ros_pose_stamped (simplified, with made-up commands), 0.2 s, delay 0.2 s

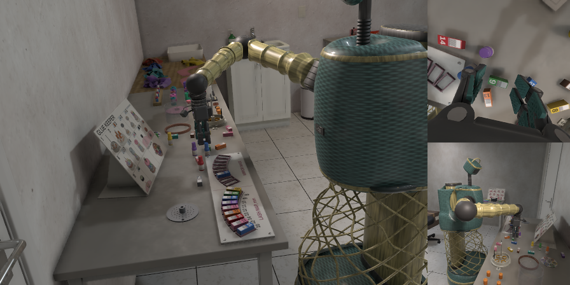R 559 -340 856, -1 2 -100, -2 -100 -2, 61. Base. Camera 790 1150 1449, -17 -91 -38, -97 22 -9
pose: {position: {x: 0.5588, y: -0.3403, z: 0.8561}, orientation: {x: -1.000, y: 0.012, z: 0.003, w: 0.008}}
gripper: {position: 0.0608}
base: {forward: 0.0000, left: 0.0000, turn_left: 0.000}

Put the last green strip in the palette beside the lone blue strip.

pose: {position: {x: 0.5591, y: -0.3409, z: 0.8526}, orientation: {x: -1.000, y: 0.011, z: 0.002, w: 0.006}}
